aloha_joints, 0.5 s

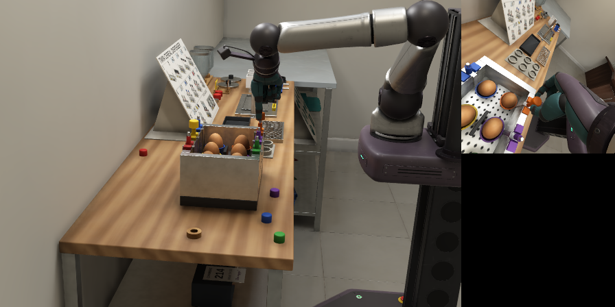R joints -86 49 -84 97 12 80 91, 435 117 186, -1 0 -100, -1 -100 0, 9, tips 15 29 124, 15 63 125, 7 45 63, -10 42 56, -22 41 51. Torso joints 584. Base. Camera 375 1628 593, 8 -94 -33, -99 -10 3
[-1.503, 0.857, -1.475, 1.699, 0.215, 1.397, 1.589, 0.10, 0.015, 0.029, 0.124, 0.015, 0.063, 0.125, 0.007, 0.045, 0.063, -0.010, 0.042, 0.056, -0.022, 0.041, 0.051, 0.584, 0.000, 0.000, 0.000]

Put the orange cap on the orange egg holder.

[-1.507, 0.850, -1.483, 1.692, 0.207, 1.409, 1.586, 0.00, 0.016, 0.040, 0.121, 0.017, 0.053, 0.123, 0.007, 0.045, 0.063, -0.010, 0.043, 0.056, -0.021, 0.041, 0.051, 0.584, 0.000, 0.000, 0.000]
